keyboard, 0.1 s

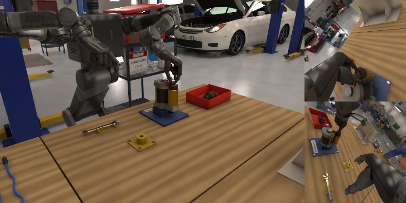R -198 230 871, 0 100 0, 97 0 -23, 92, tips 15 -7 124, 24 100 125, 6 100 125, -10 40 66, -22 39 59. L 92 311 989, 1 100 -1, -100 1 -6, 1, tips 16 -35 124, 16 -58 125, 6 -44 70, -10 -40 62, -21 -39 56. Base. Camera 1312, -1 39 92, 100 2 0

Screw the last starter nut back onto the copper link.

L> e12 x1 middle 0 0 -2 ring 0 0 -1
